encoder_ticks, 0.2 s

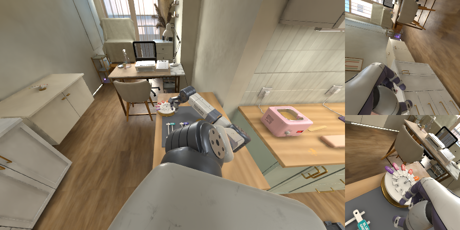R joints -42 39 64 103 53 -66 9, 255 -699 107, 5 0 -100, 75 -66 3, 13, tips 15 27 125, 15 67 126, 6 43 73, -10 40 66, -22 39 60. L joints 93 93 -80 125 99 -49 -48, 480 339 324, 55 15 -82, -35 93 -6, 12, tips 15 -28 125, 16 -66 126, 7 -43 74, -10 -40 66, -22 -39 59. Torso joints 782. Base. Head -73 42. Camera 75 -80 640, 22 -71 -67, -96 -29 0
1569,2493,2773,3218,2647,1302,2149,13,15,27,125,15,67,126,6,43,73,-10,40,66,-22,39,60,3106,3104,1134,3469,3173,1494,1501,12,15,-28,125,16,-66,126,7,-43,74,-10,-40,66,-22,-39,59,782,0,0,2048,1219,2526

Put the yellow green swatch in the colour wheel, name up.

1558,2350,2792,3375,2616,1268,2293,13,15,27,125,15,67,126,6,43,74,-10,40,66,-21,40,59,3106,3105,1133,3469,3173,1496,1499,12,15,-27,125,15,-66,126,7,-43,74,-10,-40,65,-21,-39,59,783,0,0,2048,1221,2526
